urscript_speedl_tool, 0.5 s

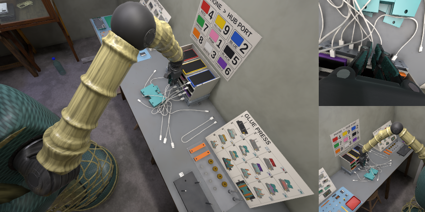R 173 847 652, 7 100 3, -45 1 89, 11. Base. Camera 943, 9 87 48, 100 -10 0

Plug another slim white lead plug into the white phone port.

speedl(in_tool([-0.014, 0.000, 0.001, 0.00, 0.00, 0.00]), a=5)
rq_move(242)
set_base([0.000, 0.000, 0.000])
